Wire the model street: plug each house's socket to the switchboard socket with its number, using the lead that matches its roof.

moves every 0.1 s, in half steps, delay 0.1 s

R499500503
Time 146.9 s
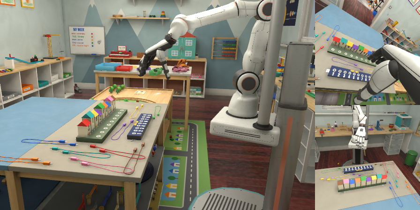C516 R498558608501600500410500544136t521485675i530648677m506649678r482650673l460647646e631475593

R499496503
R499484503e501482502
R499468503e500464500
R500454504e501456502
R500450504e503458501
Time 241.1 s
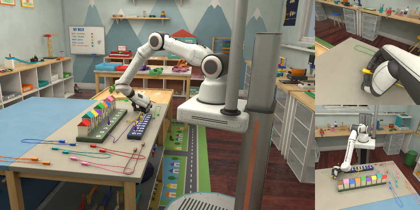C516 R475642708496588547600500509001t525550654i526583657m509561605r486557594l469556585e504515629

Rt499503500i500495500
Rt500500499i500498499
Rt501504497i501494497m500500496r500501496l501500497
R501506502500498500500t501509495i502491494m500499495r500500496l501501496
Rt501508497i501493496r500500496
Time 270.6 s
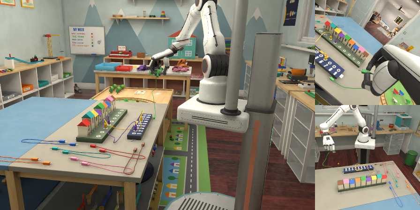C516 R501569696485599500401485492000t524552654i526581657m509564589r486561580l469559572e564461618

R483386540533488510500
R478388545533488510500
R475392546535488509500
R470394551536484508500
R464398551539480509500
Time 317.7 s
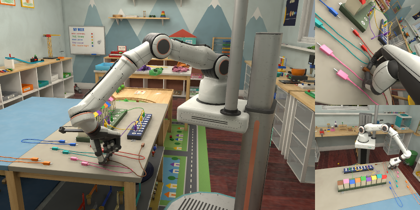C516 R449642518520598494526501597000t524555654i526584655m509564589r486560580l469560572e502515533

hold
hold
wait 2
Rt502508496i501492497
R499502503500498500500t501503499i500497499
Rt500499500i500501500
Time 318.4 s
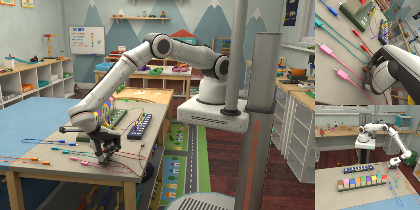C516 R449642517520598494525501597000t524555654i526584655m509564589r486560580l469560572e502515533

R501500502500502500500
R501494502t500498500i500502500
R501486502t500498500i500502500
R501478497t500495500i500505500m500500501r500500501l500500501
R500476491t500491500i499506500m500499507r500498506l500500504
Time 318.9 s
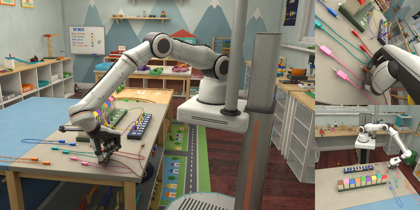C516 R449639517520598494526500597002t524552654i526587656m509564589r486560580l469560572e502513534

R501480487i499504500m500497511r500498505l501497507
R502486486502502499500t500494501i499500501m500498511r500496506l501496508
R502490490m500500508r500499507l501497506
R502496495m500501506l500500502
Rm500500503r500501505l501500503
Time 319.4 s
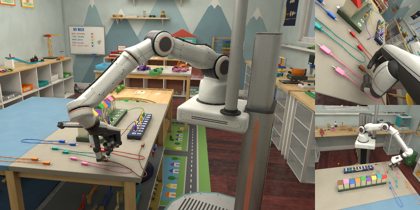C516 R449635514520598495527500596012t524543655i525591657m509562602r486557589l469556581e503512532

Rm500500502r500500503
R499500503
Rm500500501l500500501
R499498503499500503500l500500501
R497484508504502509500t500503499i500497499m500500499l501500500
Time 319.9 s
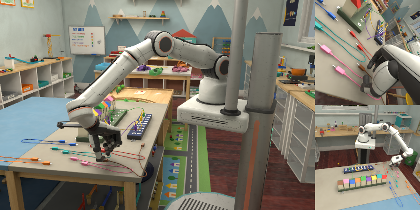C516 R449635513520598495527500596012t524543655i525591657m509562605r486557593l469556584e503512532

R491468519509506520500t500501500i500498500m500500501l501500501
R474468544516514530500t501504498i501496498m500500499r500500499l500500499
R458478569520522535500t501507497i501493497m500500496r500500496l500500496
R446490585520526535500t500499500i500500501m500500501r500500501l500500501
R443498589517526534500l500500502
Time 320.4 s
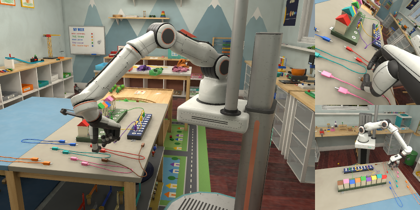C516 R439628527493599508541496591003t525549653i525585655m509561602r486557591l470556582e505504536

R443504589515526533500t499496502i499504502
R447510587515526533500
R457518571516522532500
R468528551515516528500
R482532528512510521500
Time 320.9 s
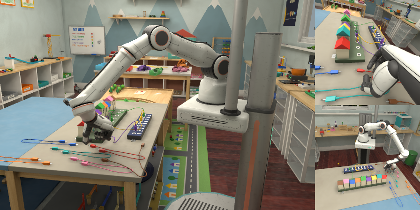C516 R425632548467591526561500579009t524545655i525589657m509561606r486557594l469556585e500509541

R494530511508506512500
R499518503503500507500
hold
R499500503500500500500
hold
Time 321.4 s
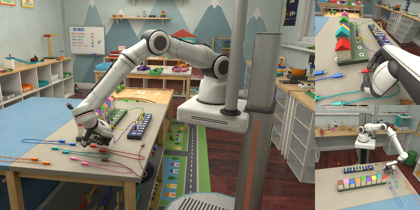C516 R424635549463588529562500578009t524545655i525589657m509561606r486557594l469556585e499512539

hold
hold
R501502506
R503502512497502499500
R502502514497504499500
R502502514499506498500
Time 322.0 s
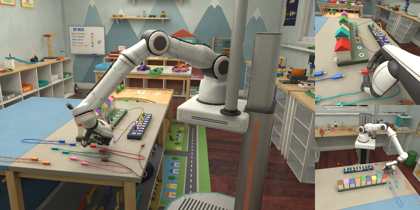C516 R424635551464589529563501578009t524545655i525589657m509561606r486557594l469556585e499511541

R501504513498508496500
R501504513496508495500
R500504511496508495500
R502504510497510497500
R501506508497510497500
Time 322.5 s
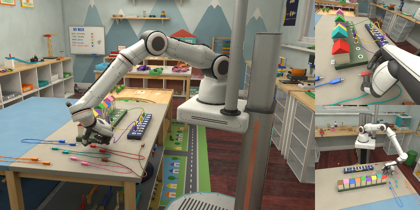C516 R425636553469590529569500572009t524545655i525589657m509561606r486557594l469556585e497513543

R500506509497508497500
R500508509496508495500
R499508507497508497500
R500510504
R502512504
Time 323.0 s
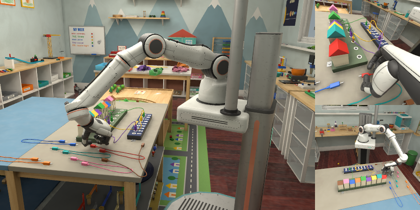C516 R426637554473592529574500567009t524545655i525589657m509561606r486557594l469556585e495516544

R499514503
R499514503499500498500
R499512503
R501512502
R500510500
